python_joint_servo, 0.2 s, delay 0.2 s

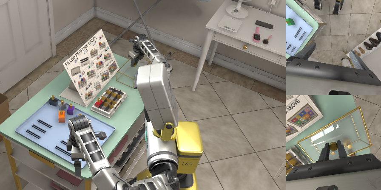R joints 117 108 -102 45 -103 86 -18, 122 -796 861, 10 -9 -99, -70 -71 0, 25. L joints 134 36 -103 100 -53 98 -118, 380 135 1107, 0 0 -100, 0 100 0, 110. Torso joints 337. Base. Camera 297 901 2207, -11 -72 -69, -99 4 12
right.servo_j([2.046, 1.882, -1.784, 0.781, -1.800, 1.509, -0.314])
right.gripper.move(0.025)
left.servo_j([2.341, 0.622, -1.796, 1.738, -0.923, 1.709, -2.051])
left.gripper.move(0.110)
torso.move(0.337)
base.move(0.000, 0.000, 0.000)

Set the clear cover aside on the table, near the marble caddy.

right.servo_j([1.957, 1.862, -1.523, 0.813, -1.900, 1.662, -0.308])
right.gripper.move(0.000)
left.servo_j([2.342, 0.625, -1.796, 1.739, -0.924, 1.709, -2.052])
